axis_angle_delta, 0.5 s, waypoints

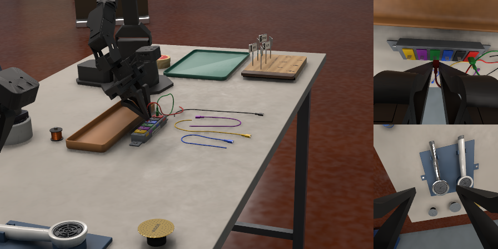R 395 -469 199, -1 1 -100, 1 100 1, 66. L 289 153 49, 51 11 -85, -14 99 4, 9. Camera 1020 -1024 542, -44 83 -35, 89 46 -3

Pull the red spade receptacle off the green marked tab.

right position: 0.0 0.0 0.0
left position: 2.5 0.6 3.7; rotation: -0.26 0.93 0.25 20.6; gripper: 0.0
